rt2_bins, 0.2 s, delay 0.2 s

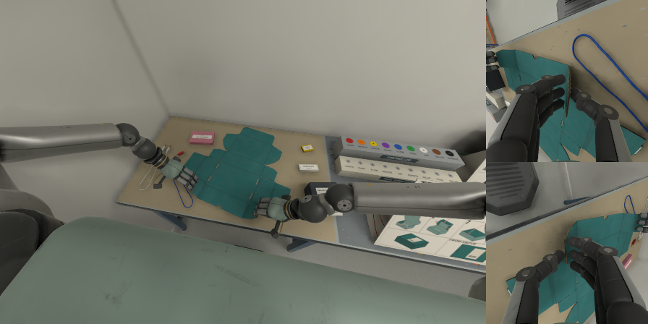R 329 -20 57, 10 57 -82, 16 80 57, 6, tips 0 -13 145, 23 11 146, 0 11 146, -23 11 147. L 390 299 54, -10 -58 -81, 16 80 -58, 6, tips 0 13 145, 23 -11 147, 0 -11 147, -23 -11 147. Base. Head 11 56. Camera 124 14 702, 55 11 -83, 19 -98 0

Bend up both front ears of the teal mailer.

0 132 147 133 124 127 128 243 128 128 128 128 128 128 128 128 128 128 128 127 125 109 133 130 129 128 244 128 128 128 128 128 128 128 128 128 128 128 128 128 128 128 128 128
